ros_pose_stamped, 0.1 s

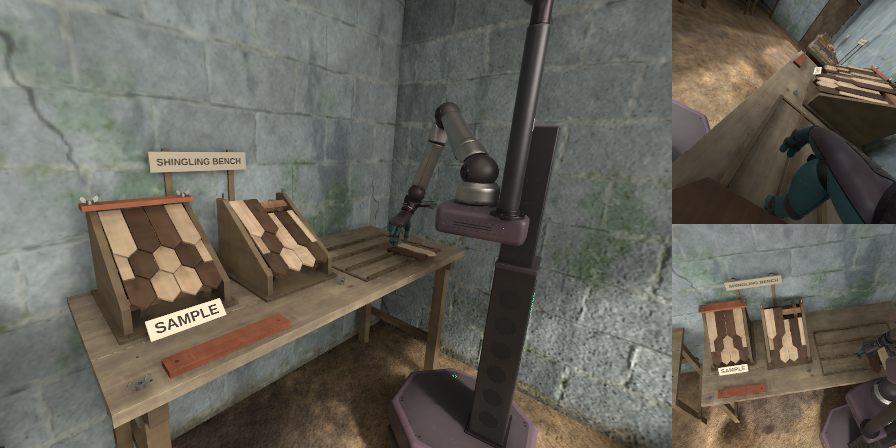R 371 -124 849, 3 1 -100, 18 98 1, 63, tips 15 8 124, 23 86 125, 6 86 125, -10 40 66, -22 39 60. Base. Camera -170 1168 1264, 55 -80 -25, -82 -57 4
pose: {position: {x: 0.3713, y: -0.1241, z: 0.8489}, orientation: {x: 0.090, y: 0.996, z: 0.004, w: 0.012}}
gripper: {position: 0.0633}
thumb: {thumb_x: 0.0147, thumb_y: 0.0075, thumb_z: 0.1243}
index: {index_x: 0.0235, index_y: 0.0857, index_z: 0.1253}
middle: {middle_x: 0.0061, middle_y: 0.0859, middle_z: 0.1255}
ring: {ring_x: -0.0098, ring_y: 0.0404, ring_z: 0.0662}
little: {little_x: -0.0216, little_y: 0.0386, little_z: 0.0596}
base: {forward: 0.0000, left: 0.0000, turn_left: 0.000}

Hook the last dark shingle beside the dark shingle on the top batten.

pose: {position: {x: 0.3435, y: -0.1688, z: 0.8234}, orientation: {x: 0.089, y: 0.996, z: 0.002, w: 0.002}}
gripper: {position: 0.0635}
index: {index_x: 0.0234, index_y: 0.0864, index_z: 0.1254}
middle: {middle_x: 0.0061, middle_y: 0.0865, middle_z: 0.1255}
ring: {ring_x: -0.0099, ring_y: 0.0404, ring_z: 0.0660}
little: {little_x: -0.0214, little_y: 0.0386, little_z: 0.0597}
